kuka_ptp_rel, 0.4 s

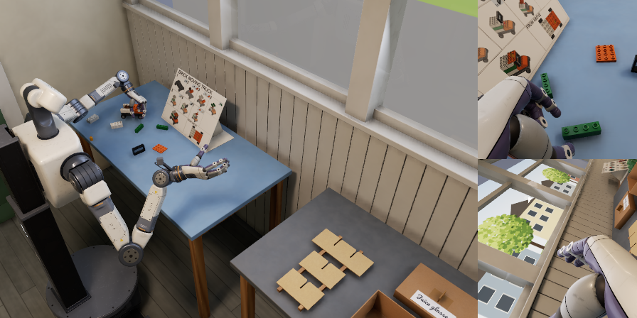R joints 1 28 22 137 -26 -52 141, 481 -470 367, 93 -2 36, -2 -100 1, 96, tips 15 -12 123, 21 106 124, 4 106 125, -13 107 122, -28 104 102. L joints 57 38 -25 47 86 -99 -48, 604 355 69, -35 -26 -90, -60 80 0, 23, tips 15 -20 124, 15 -73 125, 6 -44 74, -10 -41 65, -21 -39 59. Torso joints 579. Base. Camera -289 -1476 1410, 51 57 -65, 74 -67 -2

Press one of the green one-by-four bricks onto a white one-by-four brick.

R: PTP_REL {A1 0.05, A2 -0.01, A3 -0.08, A4 0.02, A5 -0.06, A6 -0.05, A7 -0.03}
L: PTP_REL {A1 5.23, A2 -4.56, A3 -3.29, A4 -10.19, A5 -2.04, A6 -4.17, A7 -9.21}
L: GRIP(22.9)
